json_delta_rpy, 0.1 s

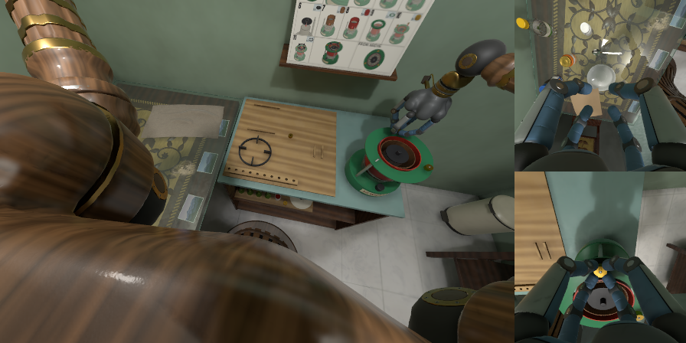R 731 -347 991, 0 0 -100, -62 -78 0, 18, tips 0 -19 178, 19 -1 178, 0 19 178, -18 0 178. L -8 731 1212, 0 1 -100, 93 -37 0, 50, tips 0 35 179, 35 0 178, 0 -34 179, -35 0 179. Base. Camera 92 23 1556, 39 16 -91, 37 -93 0

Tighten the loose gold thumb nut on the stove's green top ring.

{"right": {"position": {"x": 0.0, "y": -0.1, "z": 1.5}, "grip": 0.02, "thumb": {"thumb_x": 0.0, "thumb_y": -11.5, "thumb_z": 7.0}, "index": {"index_x": 15.9, "index_y": 0.7, "index_z": 11.0}, "middle": {"middle_x": 0.1, "middle_y": 15.5, "middle_z": 11.0}, "ring": {"ring_x": -15.1, "ring_y": 0.7, "ring_z": 11.0}}}
